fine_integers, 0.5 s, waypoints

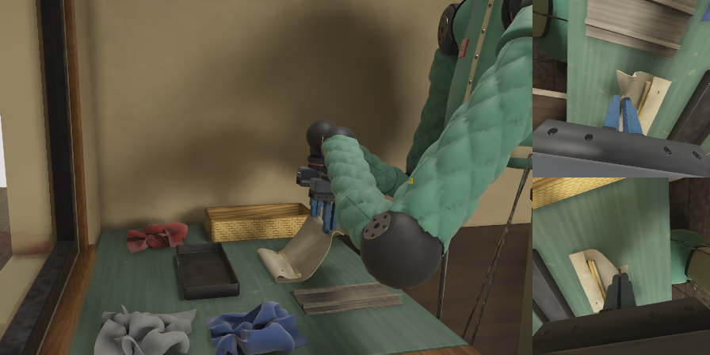R 475 -182 126, 7 2 -100, -97 -24 -8, 2. L 452 -49 119, 8 1 -100, 97 24 8, 7. Base. Camera 600 1159 467, 1 -98 -18, -100 -1 1
47531,-18162,12551,-24222,19018,-713,219,45176,-4899,11863,19082,24269,920,744,0,0,0

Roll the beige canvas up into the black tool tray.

48407,-18051,12819,-22952,18027,-2471,0,45909,-4693,12118,18275,23246,3087,647,-8,0,-5
